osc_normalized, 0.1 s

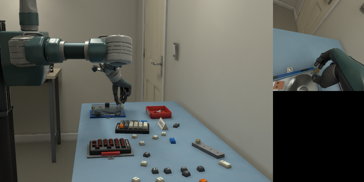R 439 152 903, 1 0 -100, 66 75 0, 21, tips 15 29 124, 24 65 125, 6 65 125, -10 40 66, -22 39 59. Base. Camera 297 -1285 1246, 15 97 -20, 99 -15 1

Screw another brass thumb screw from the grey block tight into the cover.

[0.000, -0.005, 0.005, 0.002, 0.002, -0.013, 0.67, -0.001, 0.032, 0.000, 0.000, -0.025, 0.000, 0.000, -0.030, 0.000, 0.000, 0.000, 0.000, 0.000, 0.000, 0.000, 0.000, 0.000, 0.000]
